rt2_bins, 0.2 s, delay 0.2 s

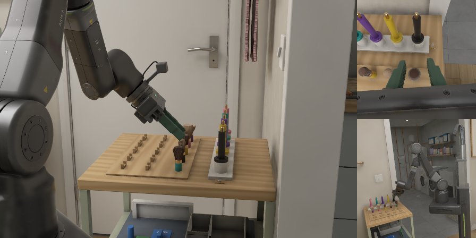R 516 108 111, 53 -47 -71, -65 -76 1, 38. Base. Camera -149 -686 416, 62 74 -25, 77 -64 0

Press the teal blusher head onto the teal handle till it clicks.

0 117 139 118 138 139 134 166 128 128 128
